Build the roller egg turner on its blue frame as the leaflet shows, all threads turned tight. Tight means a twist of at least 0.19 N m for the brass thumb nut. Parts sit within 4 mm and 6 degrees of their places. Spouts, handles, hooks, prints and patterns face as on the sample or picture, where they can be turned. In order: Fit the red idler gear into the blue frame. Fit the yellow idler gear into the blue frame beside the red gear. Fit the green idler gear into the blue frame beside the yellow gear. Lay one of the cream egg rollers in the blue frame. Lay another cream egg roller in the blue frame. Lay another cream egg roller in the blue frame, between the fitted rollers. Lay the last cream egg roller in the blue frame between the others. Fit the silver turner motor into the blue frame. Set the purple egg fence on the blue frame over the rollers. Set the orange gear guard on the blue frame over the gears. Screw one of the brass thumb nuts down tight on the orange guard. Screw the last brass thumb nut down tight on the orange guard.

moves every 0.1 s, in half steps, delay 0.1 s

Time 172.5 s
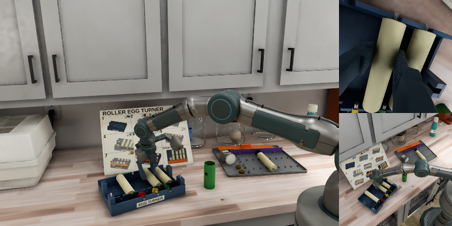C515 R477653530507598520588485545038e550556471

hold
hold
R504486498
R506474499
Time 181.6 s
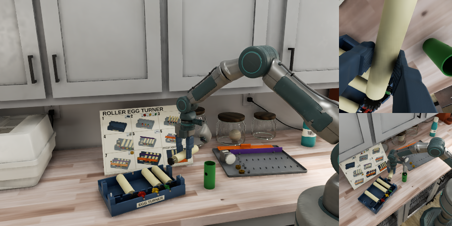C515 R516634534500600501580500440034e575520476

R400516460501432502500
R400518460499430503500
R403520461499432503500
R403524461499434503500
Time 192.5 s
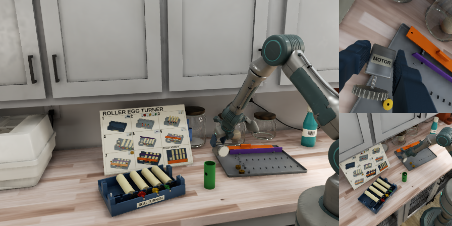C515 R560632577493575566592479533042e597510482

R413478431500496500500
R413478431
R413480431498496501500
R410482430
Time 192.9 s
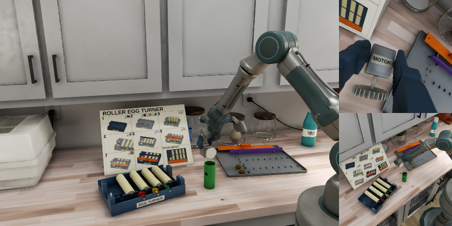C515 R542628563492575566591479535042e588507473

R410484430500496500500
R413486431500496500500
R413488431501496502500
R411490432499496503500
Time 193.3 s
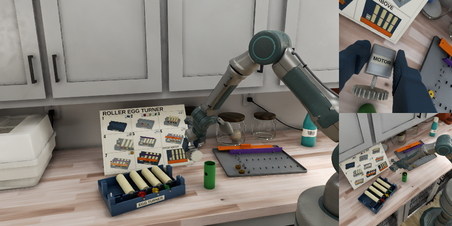C515 R522625549491575566591479537042e580508464

R413492431498496501500
R413494431500496500500
R413496431501496502500
R411498432501496502500
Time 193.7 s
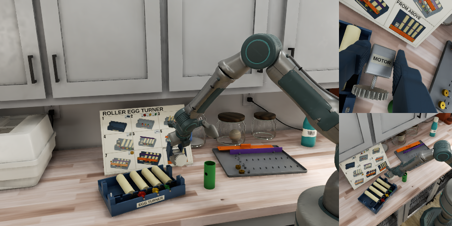C515 R503625535489575566590479539042e571511457

R414500433498496501500
R414502433498496501500
R414504433499496503500
R411506432501494502500
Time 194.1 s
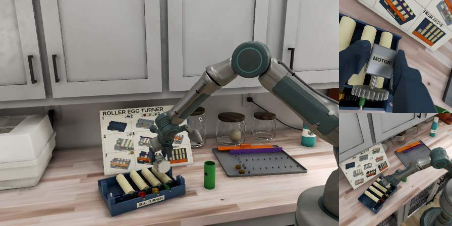C515 R484626522488575565589479541042e561517450

R411506432
R413508431501496502500
R414510433
R417510434501496502500
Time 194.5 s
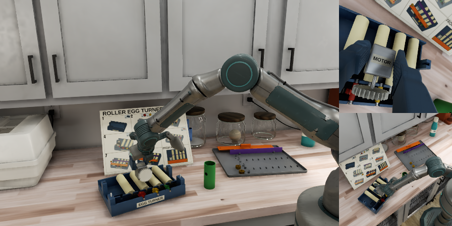C515 R467628510486575565588479542042e554524445

R417512436498496501500
R430514443498496501500
R445518456
R470518475501496502500
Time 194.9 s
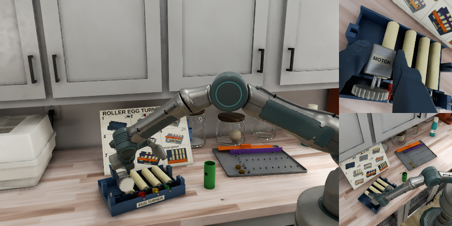C515 R451631497485575565587479544042e544536439

R488516490
R502508499
hold
hold
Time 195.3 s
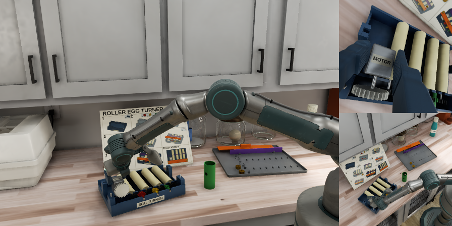C515 R448635495484575565587479545042e542542437

R504496498
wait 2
R506496499
R507496501
hold
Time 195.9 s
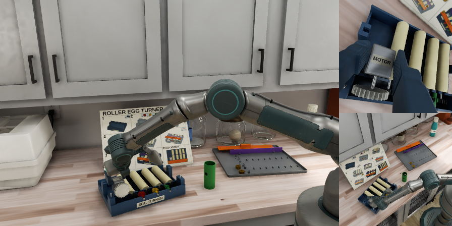C515 R448635495484575565587479545042e542542437

hold
hold
R504502498501502502500
R505508497
R505512497500502500500
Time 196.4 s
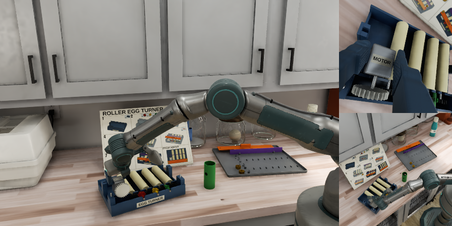C515 R448635495484575565587480545042e542542438

R504512500
R504514500
R504514500
R504512498
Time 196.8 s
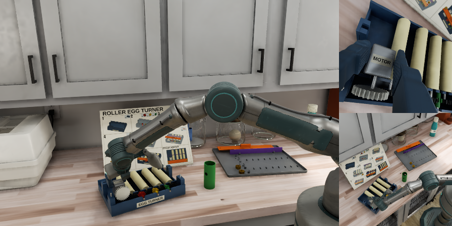C515 R448639495485575565587479544042e541545438

R504512498
R504514498
R504514498
R504514498
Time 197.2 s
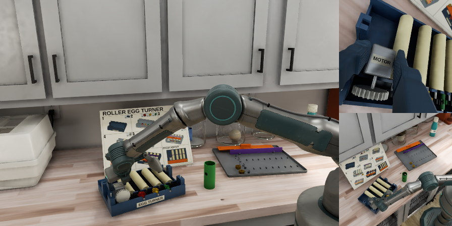C515 R448643495485575565587479544042e540547438

R504512498
R504512500
R504508500
R504504500
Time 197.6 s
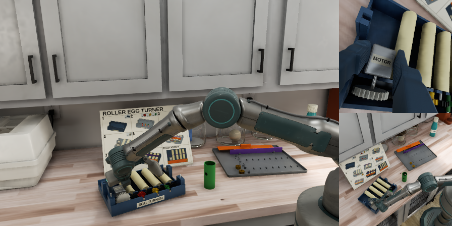C515 R448646495485575565587479544042e539549438

R504498498
hold
hold
R504496498500500500510
R504496500500500500504
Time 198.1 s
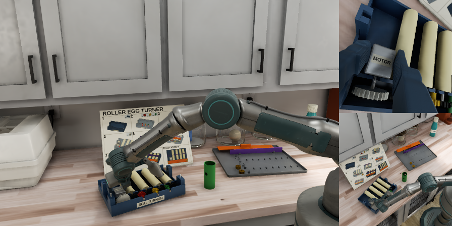C515 R448647495485575565587479544042e539549438

R504490500
R504482500
R515472504498502501500
R536468514495508498500
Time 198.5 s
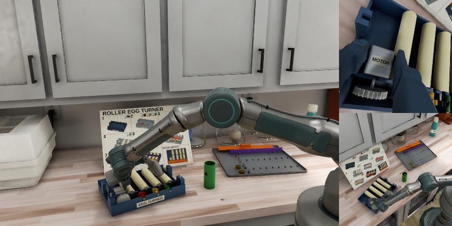C515 R449644496485575565587480544046e540547438

R561470526491516495500
R587478538488524493500
R602482546482528491500
R610484549480532492500
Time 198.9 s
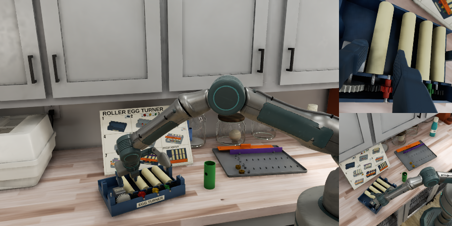C515 R464640503497580559592479532046e545537443

R613486549480534492467
R613488549481534494500
R610492549479536494500
R610494549479538494500
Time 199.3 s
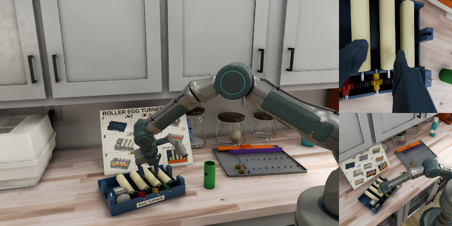C515 R487638513513588546597479513032e553529453

R611496550479538494500
R611500550479538497500
R607502550479540499500
R607506550479540499500
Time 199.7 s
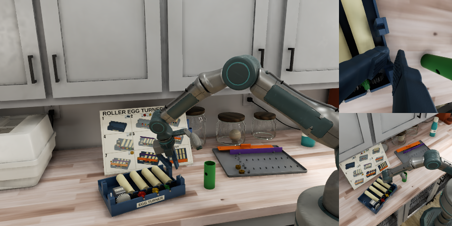C515 R509638523525593527597477489013e561525464

R605510551479540502500
R603512552479542503500
R601512553479542503500
R600514554478542506500
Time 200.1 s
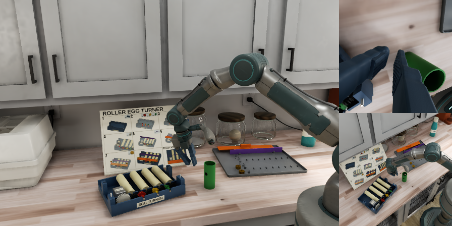C515 R530641534528596505590476465013e571525477

R599516556479542508500
R597516557480544510500
R595516558483544511500
R592514560485544514500
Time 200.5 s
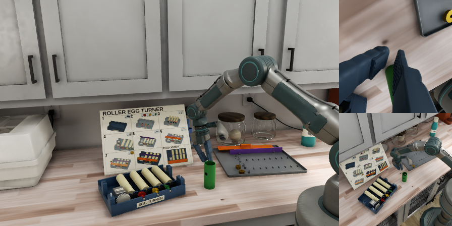C515 R550645546519597484577475442013e584529491

R591514563486542516500
R590512565486542518500
R588512566487540520500
R586508567490540520500
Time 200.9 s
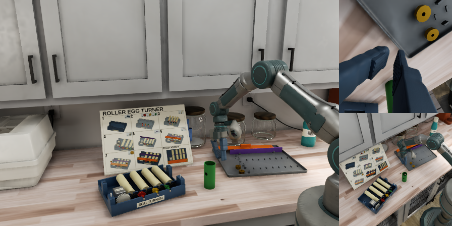C515 R566648558502596472562476425013e596533501

R585506570493540521500
R582502573495538522500
R581498574498536523500
R581496574501536524500
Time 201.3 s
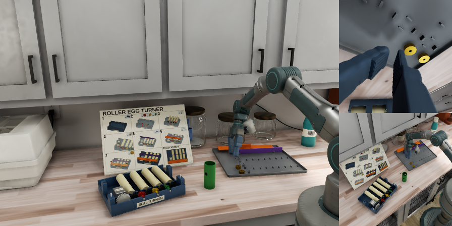C515 R584649573479593469543480412013e613540511

R581494576503534525500
R580490577506532526500
R578488578509528527500
R575486577510526526500
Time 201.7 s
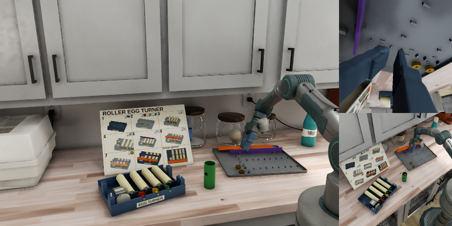C515 R604648591453586480521489403013e634551517

R568488571511524523500
R558492559511520519500
R539500539511512513500
R518512518508506507500
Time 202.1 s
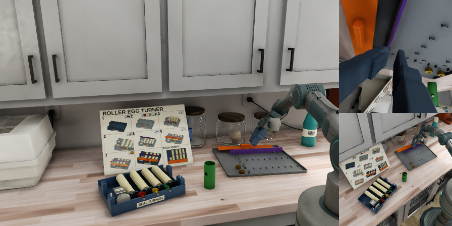C515 R616647603441580493509498400013e644560519

R504514505
hold
hold
hold
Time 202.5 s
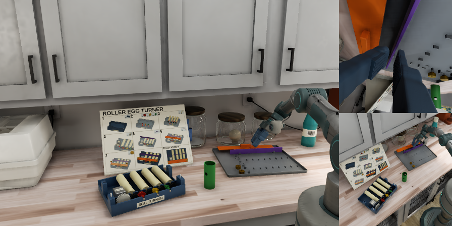C515 R617649605439579495508500400013e646564519

hold
hold
R496498493
R494498492
hold
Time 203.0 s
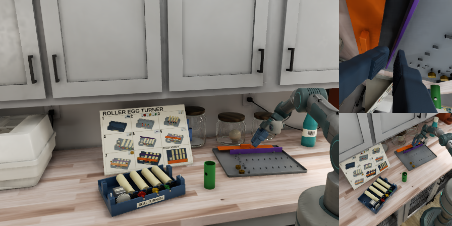C515 R617650605439579495508500400013e646563519

hold
hold
R500506496
R501516493
R499528494
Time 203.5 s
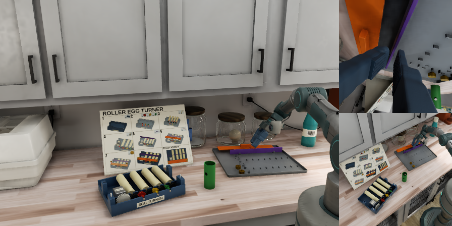C515 R617651605439579495508500400013e646564519

R500532496
R499526498
R500514500
hold
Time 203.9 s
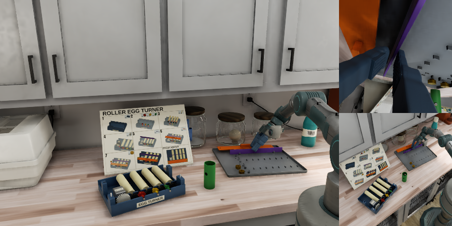C515 R617657605439579495508500400013e646569520

hold
R498496496
R498496496500500500487
hold
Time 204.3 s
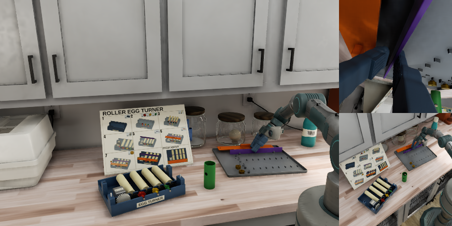C515 R617657605439579495508500400013e646570520

hold
hold
hold
hold
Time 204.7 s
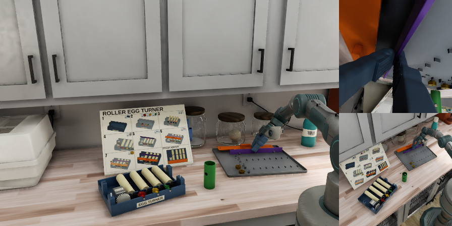C515 R617657605439579495508500400004e646570520

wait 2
R500488496
R498474496
R494452492
R484438486
